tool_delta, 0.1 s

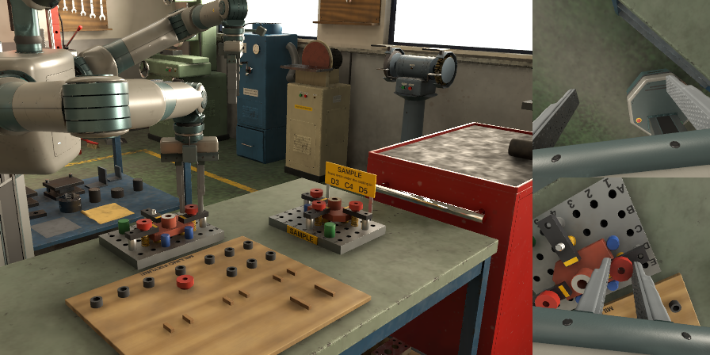R -174 458 1193, 0 100 0, 99 0 15, 31. L -97 267 1652, 0 100 0, -2 0 -100, 128. Base. Camera 540, 0 31 95, 100 -1 0

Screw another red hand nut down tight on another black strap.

R499500500500500514490 L500500500 B500500500
